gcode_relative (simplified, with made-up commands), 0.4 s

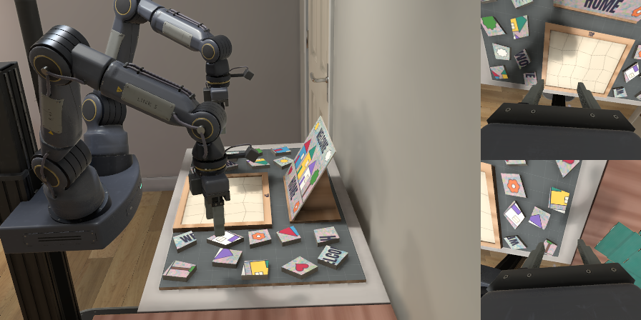R 443 -403 160, -1 0 -100, 29 -96 0, 66. L 441 60 214, -1 0 -100, 7 -100 0, 66. Base. Camera 535 -1329 697, -3 92 -39, 100 1 -6

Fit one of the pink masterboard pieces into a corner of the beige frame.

T1 G91 G1 X97.4 Y11.6 Z-53.2 A0.3 B-0.3 C11.7 S64.9
T2 G91 G1 X54.5 Y79.4 Z-44.3 A-0.2 B-0.4 C3.5 S66.4
